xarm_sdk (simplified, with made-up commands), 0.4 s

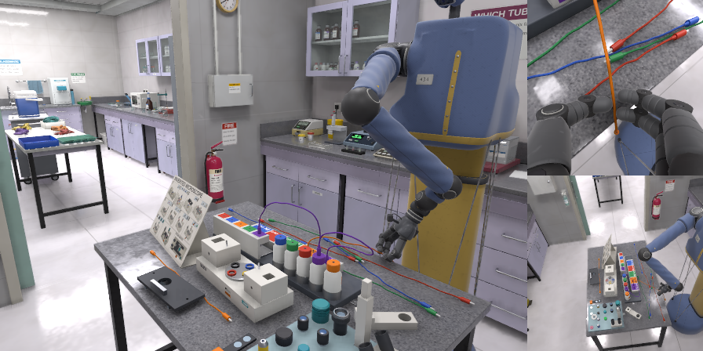R 442 -35 19, 33 -40 -86, -77 -64 0, 6, tips 0 -16 159, 15 13 160, -15 13 160. Base. Camera 1671 472 690, -71 -65 -27, -67 74 -1
arm.set_servo_cartesian([442.4, -34.5, 19.5, 179.7, -31.1, -49.9])
arm.set_gripper_position(33)
arm.move_thumb(0.0, -15.6, 159.0)
arm.move_index(15.2, 12.9, 160.3)
arm.move_middle(-15.2, 12.7, 160.1)
base.move(0.0, 0.0, 0.0)

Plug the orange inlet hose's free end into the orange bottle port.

arm.set_servo_cartesian([442.3, -34.3, 19.6, 179.6, -31.2, -49.9])
arm.set_gripper_position(0)
arm.move_thumb(0.0, -8.7, 158.3)
arm.move_index(15.2, 4.3, 159.5)
arm.move_middle(-15.2, 4.7, 159.5)
